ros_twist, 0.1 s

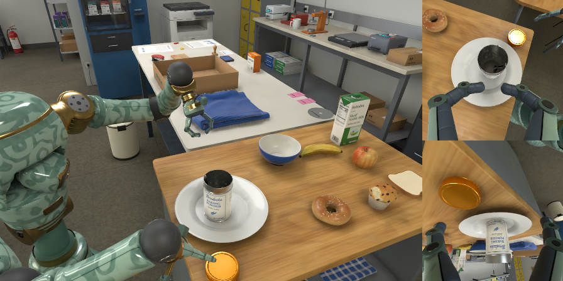R 473 17 1003, -4 53 -85, -100 -6 0, 83, tips 0 -57 92, 0 57 93. L 398 255 1144, 52 -29 -80, -48 -88 0, 16, tips 0 14 85, 0 -13 85. Camera 679 -316 1536, -35 77 -54, 91 41 0

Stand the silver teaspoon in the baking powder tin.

finished: true
